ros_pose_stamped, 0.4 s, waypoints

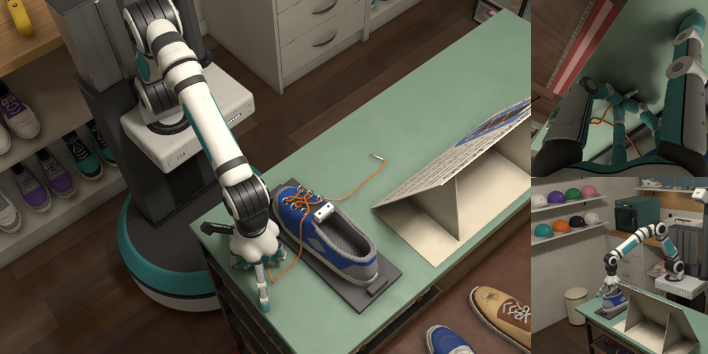R 588 -126 0, 0 0 -100, 27 96 0, 3, tips 0 -9 132, 107 -35 135, 7 9 133, -5 6 132, -106 -34 135. Base. Camera 1087 -420 1114, -48 33 -81, 66 75 -8
pose: {position: {x: 0.5880, y: -0.1257, z: 0.0004}, orientation: {x: 0.137, y: 0.991, z: 0.000, w: 0.002}}
gripper: {position: 0.0029}
thumb: {thumb_x: 0.0000, thumb_y: -0.0088, thumb_z: 0.1321}
index: {index_x: 0.1066, index_y: -0.0346, index_z: 0.1349}
middle: {middle_x: 0.0072, middle_y: 0.0086, middle_z: 0.1332}
ring: {ring_x: -0.0054, ring_y: 0.0063, ring_z: 0.1324}
little: {little_x: -0.1056, little_y: -0.0342, little_z: 0.1353}
base: {forward: 0.0000, left: 0.0000, turn_left: 0.000}

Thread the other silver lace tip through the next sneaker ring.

pose: {position: {x: 0.5885, y: -0.1253, z: 0.0154}, orientation: {x: 0.137, y: 0.990, z: 0.003, w: 0.026}}
gripper: {position: 0.0006}
thumb: {thumb_x: 0.0000, thumb_y: -0.0061, thumb_z: 0.1304}
index: {index_x: 0.1022, index_y: -0.0337, index_z: 0.1382}
middle: {middle_x: 0.0044, middle_y: 0.0053, middle_z: 0.1308}
ring: {ring_x: -0.0029, ring_y: 0.0049, ring_z: 0.1303}
little: {little_x: -0.0962, little_y: -0.0311, little_z: 0.1415}
base: {forward: 0.0000, left: 0.0001, turn_left: 0.000}
